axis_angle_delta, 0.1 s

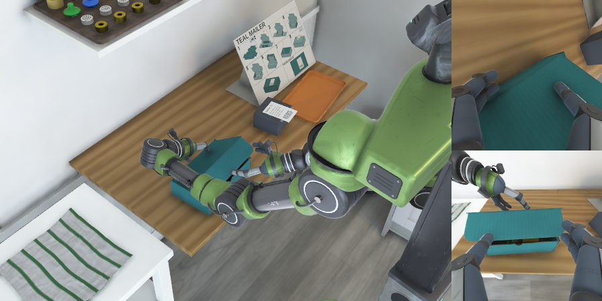R 507 26 1057, 90 11 -42, 15 -99 6, 111, tips 0 -64 146, 12 64 147, -12 64 147. L 697 94 978, 23 -51 -83, -40 -82 40, 92, tips 0 55 145, 12 -54 147, -12 -54 146. Base. Camera -238 852 2221, 50 -49 -71, -70 -71 0

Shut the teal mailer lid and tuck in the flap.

right position: 1.9 3.7 -0.1; rotation: 0.01 0.90 -0.44 1.5; gripper: 11.1; thumb: 0.0 0.0 0.0; index: 0.0 0.1 0.0; middle: 0.0 0.0 0.0
left position: 0.0 0.0 -0.2; rotation: 0.84 -0.20 -0.50 0.3; gripper: 9.2; thumb: 0.0 -0.1 0.0; index: 0.0 0.0 0.0; middle: 0.0 0.0 0.0
base: 0.0 0.0 0.0
